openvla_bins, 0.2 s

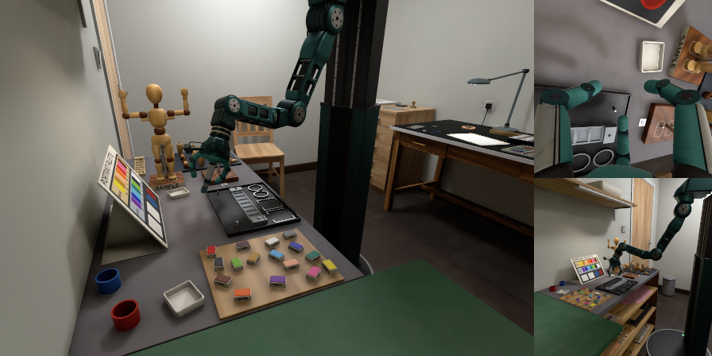R -196 9 920, -36 79 49, -8 -55 83, 72, tips 0 -44 152, 38 22 153, -38 22 153. Base. Camera 1215, -1 -93 -37

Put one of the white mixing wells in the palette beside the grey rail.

94 124 143 127 164 140 124 128 128 128 128 128 128 128 128 128 128 128 128
